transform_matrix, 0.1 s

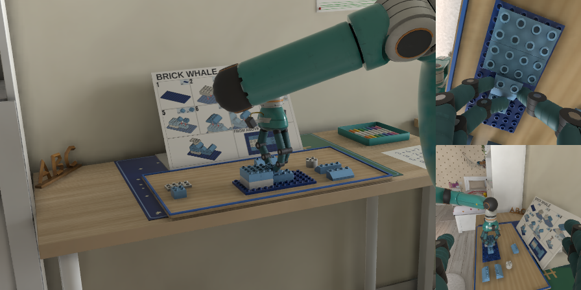R 395 -117 1122, 33 94 -12, 94 -32 6, 126, tips 0 -75 146, 12 74 147, -12 74 147. L 432 293 802, -5 2 -100, 98 20 -5, 16, tips 0 18 145, 12 -23 147, -12 -7 142. Base. Camera -735 942 1228, 89 -38 -27, -41 -91 -5
right matrix: -0.019 0.945 0.327 0.395 0.135 -0.322 0.937 -0.117 0.991 0.062 -0.121 1.122; gripper: 0.126; thumb: 0.000 -0.075 0.146; index: 0.012 0.074 0.147; middle: -0.012 0.074 0.147
left matrix: -0.198 0.979 -0.054 0.432 0.980 0.199 0.018 0.293 0.028 -0.049 -0.998 0.802; gripper: 0.016; thumb: 0.000 0.018 0.145; index: 0.012 -0.023 0.147; middle: -0.012 -0.007 0.142
base: 0.000 0.000 0.000

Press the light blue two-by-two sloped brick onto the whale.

right matrix: -0.018 0.945 0.327 0.397 0.136 -0.322 0.937 -0.116 0.991 0.061 -0.122 1.122
left matrix: -0.198 0.978 -0.058 0.430 0.980 0.200 0.018 0.294 0.029 -0.053 -0.998 0.791; gripper: 0.001; thumb: 0.000 0.000 0.137; index: 0.012 -0.003 0.140; middle: -0.012 -0.004 0.142
